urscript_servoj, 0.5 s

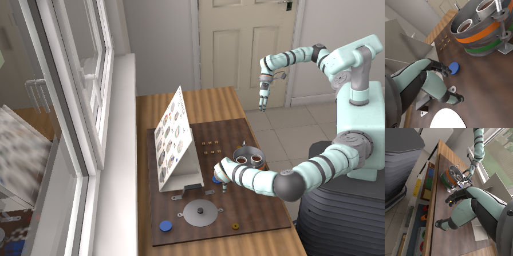R joints 60 84 -44 116 138 -75 -23, 429 -224 964, 1 0 -100, 8 100 0, 48, tips 13 9 105, 20 69 106, 5 69 105. L joints 89 79 -96 102 126 -35 -25, 524 249 868, 0 0 -100, -54 84 0, 59, tips 13 -4 104, 20 -75 105, 6 -75 105. Torso joints 203. Base. Camera 280 1259 1954, 26 -75 -61, -95 -30 -4
servoj([1.0451, 1.4734, -0.7613, 2.0308, 2.4118, -1.3031, -0.4077]) # right
rq_move(105) # right
set_thumb([0.013, 0.009, 0.105]) # right
set_index([0.020, 0.069, 0.106]) # right
set_middle([0.005, 0.069, 0.105]) # right
servoj([1.5489, 1.3853, -1.6777, 1.7750, 2.1991, -0.6146, -0.4329]) # left
rq_move(70) # left
set_thumb([0.013, -0.004, 0.104]) # left
set_index([0.020, -0.075, 0.105]) # left
set_middle([0.006, -0.075, 0.105]) # left
set_torso([0.203])
set_base([0.000, 0.000, 0.0000])

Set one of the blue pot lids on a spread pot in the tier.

servoj([1.0432, 1.4724, -0.7624, 2.0320, 2.4088, -1.3011, -0.4078]) # right
rq_move(104) # right
set_middle([0.005, 0.070, 0.106]) # right
servoj([1.6202, 1.1630, -1.7485, 1.6591, 2.1053, -0.5441, -0.2860]) # left
rq_move(69) # left
set_thumb([0.013, -0.003, 0.104]) # left
set_torso([0.204])
set_base([0.000, 0.000, -0.0004])
